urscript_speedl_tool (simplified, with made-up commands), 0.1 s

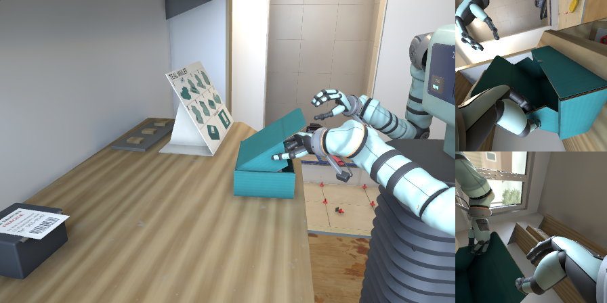R 255 230 950, -90 35 -25, -22 -88 -42, 38, tips 13 14 104, 18 64 105, 4 64 105. L 119 306 792, -86 50 11, 0 22 -98, 0, tips 10 -29 103, 17 -37 103, 4 -42 103. Base. Camera 416, 0 35 94, 100 0 0

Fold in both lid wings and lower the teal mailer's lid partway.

right: speedl(in_tool([0.101, 0.088, 0.038, -0.30, 0.09, 0.57]), a=5)
right: rq_move(135)
right: set_thumb([0.000, 0.000, 0.000])
right: set_index([0.000, 0.000, 0.000])
right: set_middle([0.000, 0.000, 0.000])
left: speedl(in_tool([0.000, 0.000, 0.000, 0.00, 0.00, 0.00]), a=5)
left: rq_move(255)
left: set_thumb([0.000, 0.000, 0.000])
left: set_index([0.000, 0.000, 0.000])
left: set_middle([0.000, 0.000, 0.000])
set_base([0.000, 0.000, 0.00])
